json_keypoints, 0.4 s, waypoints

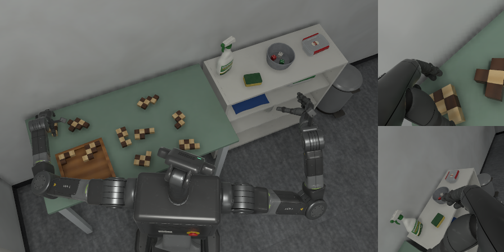R 401 -420 471, 67 60 -44, 63 -77 -9, 96, tips 15 -12 123, 21 106 124, 4 106 125, -13 107 122, -28 104 102. L 448 653 61, 1 1 -100, -95 -31 -1, 95, tips 15 8 124, 24 -102 125, 6 -102 125, -10 -40 66, -22 -39 59. Base. Camera -327 -10 1661, 45 -1 -89, 4 -100 3
{"right": {"points": [320.0, -491.8, 523.9, 364.2, -375.5, 476.2, 436.9, -465.2, 465.7], "thumb": [15.0, -12.1, 123.0], "index": [21.1, 105.8, 124.2], "middle": [4.0, 106.4, 125.3], "ring": [-12.5, 106.8, 121.6], "little": [-28.1, 104.4, 102.2]}, "left": {"points": [447.0, 652.3, 181.4, 393.2, 635.3, 60.9, 502.6, 671.2, 61.9], "thumb": [15.0, 8.3, 124.2], "index": [23.7, -102.1, 125.2], "middle": [6.5, -101.7, 125.3], "ring": [-10.2, -40.3, 65.6], "little": [-21.5, -39.3, 59.4]}, "base": [0.0, 0.0, 0.000]}

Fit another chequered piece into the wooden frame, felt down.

{"right": {"points": [320.3, -491.9, 523.7, 364.5, -375.5, 476.0, 437.2, -465.3, 465.5], "thumb": [14.9, -12.0, 123.1], "index": [21.1, 105.6, 124.3], "middle": [3.9, 106.3, 125.3], "ring": [-12.6, 106.7, 121.6], "little": [-28.2, 104.3, 102.2]}, "left": {"points": [450.3, 661.1, 169.0, 395.7, 650.6, 48.0, 508.4, 674.0, 50.0], "thumb": [15.4, 8.2, 124.2], "middle": [6.5, -101.9, 125.2], "ring": [-10.2, -40.4, 65.8], "little": [-21.1, -39.1, 59.6]}}
